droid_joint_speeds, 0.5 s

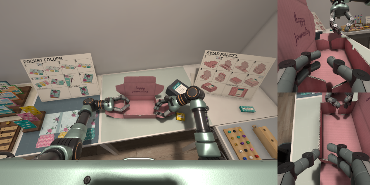R joints 3 7 100 52 -100 9, 426 -112 900, -3 69 -72, 100 3 -1, 13, tips 0 -16 145, 12 14 147, -12 15 147. L joints 16 7 51 93 -86 -32, 489 76 872, 12 -99 -10, -98 -10 -16, 11, tips 0 15 146, 12 -13 146, -12 -14 147. Torso joints 796. Base. Head 0 56. Camera 122 0 1546, 56 0 -83, 0 -100 0

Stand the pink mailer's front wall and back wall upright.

[-0.55, 0.53, 0.48, 0.38, 1.08, -0.95, 0.92, 0.000, 0.001, 0.001, 0.000, -0.002, -0.001, 0.000, -0.004, -0.001, 0.01, 0.00, -0.01, 0.00, 0.00, 0.00, 0.91, 0.000, 0.000, 0.000, 0.000, 0.000, 0.000, 0.000, 0.000, 0.000, 0.000, 0.000, 0.000, 0.000, 0.00, 0.00]
